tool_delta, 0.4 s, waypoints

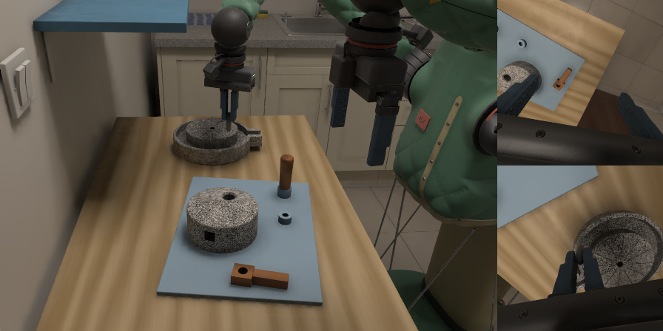R -33 431 1008, -1 100 0, -97 -1 26, 11. L 159 268 565, 0 100 0, 24 0 -97, 110. Camera 571, 2 49 87, 100 -3 0

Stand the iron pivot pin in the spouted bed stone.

R426567516500499531489 L499499501500500500500
